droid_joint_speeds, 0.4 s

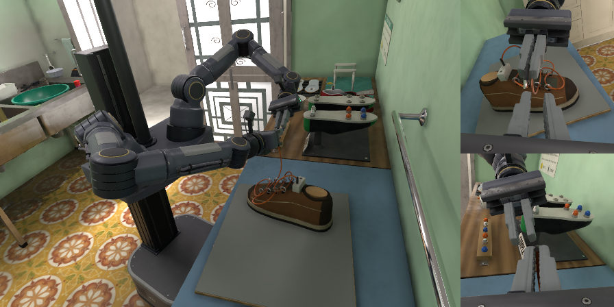R joints 21 75 56 96 18 17 57, 480 163 221, 5 98 -19, 96 1 27, 5. L joints 76 52 65 103 7 50 54, 460 222 213, 27 -90 -35, -92 -13 -37, 14. Torso joints 513. Base. Camera 877 -568 672, -54 65 -53, 80 58 -11

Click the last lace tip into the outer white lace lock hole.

[-0.17, -0.43, -0.26, 0.15, 0.31, -0.44, 0.46, 1.00, -0.08, 0.09, -0.03, -0.06, -0.03, -0.10, 0.16, 0.87, 0.000, 0.000, 0.000, 0.000]
